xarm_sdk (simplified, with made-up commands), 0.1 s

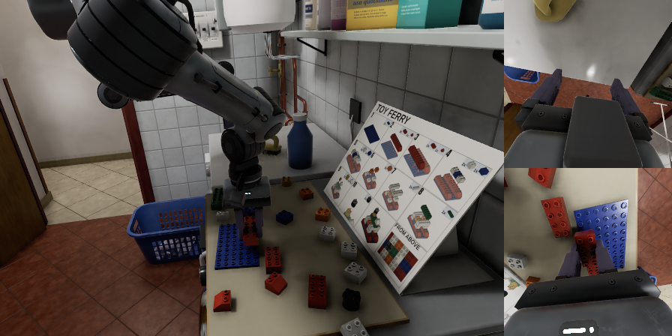R 275 -289 62, 0 0 -100, -99 15 0, 30. L 294 260 137, 0 0 -100, 0 -100 0, 94. Base. Camera 205 -878 474, 13 91 -40, 98 -17 -7
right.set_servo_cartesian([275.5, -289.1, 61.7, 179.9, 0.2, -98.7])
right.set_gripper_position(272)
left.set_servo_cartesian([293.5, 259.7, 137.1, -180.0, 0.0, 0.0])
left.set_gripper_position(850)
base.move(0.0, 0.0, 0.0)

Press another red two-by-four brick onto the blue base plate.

right.set_servo_cartesian([275.1, -288.6, 50.3, 179.9, 0.1, -98.7])
right.set_gripper_position(2)
base.move(0.0, 0.1, 0.0)
